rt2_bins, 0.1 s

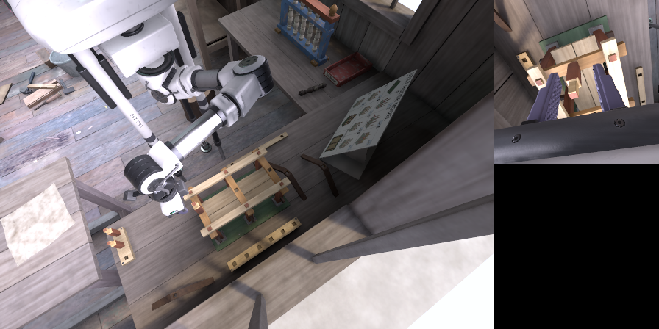R 600 -207 314, 0 0 -100, -96 29 0, 40. Base. Camera 895 -154 956, -36 25 -90, 66 75 -6

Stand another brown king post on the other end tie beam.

0 117 113 122 128 128 110 163 128 128 128
